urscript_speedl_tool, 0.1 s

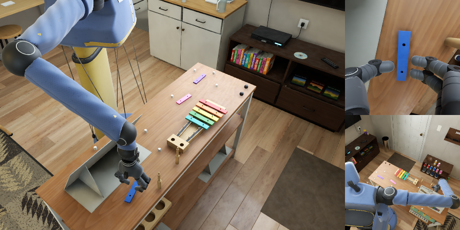R -175 1089 653, -1 100 -1, 94 1 -34, 32, tips 0 -28 159, 15 26 160, -15 26 160. Base. Camera 1131, 0 70 72, 100 -1 0

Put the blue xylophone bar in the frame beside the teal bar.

speedl(in_tool([-0.001, 0.000, 0.090, 0.00, 0.00, 0.00]), a=5)
rq_move(201)
set_thumb([0.000, 0.000, 0.000])
set_index([0.000, 0.000, 0.000])
set_middle([0.000, 0.000, 0.000])
set_base([0.000, 0.000, 0.00])
